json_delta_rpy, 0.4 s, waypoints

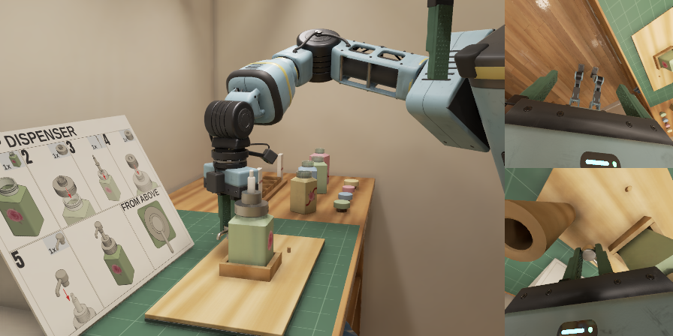R 480 -423 58, -1 0 -100, -26 97 0, 24. L 425 80 356, 0 0 -100, 0 -100 0, 110. Base. Camera 824 421 349, -41 -89 -19, -91 42 0

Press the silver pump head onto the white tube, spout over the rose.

{"right": {"position": {"x": 1.5, "y": 6.1, "z": 88.7}, "rotation": {"roll": 0.4, "pitch": 0.2, "yaw": 36.6}, "grip": 0.11}, "left": {"position": {"x": -0.2, "y": 0.0, "z": 0.1}}}
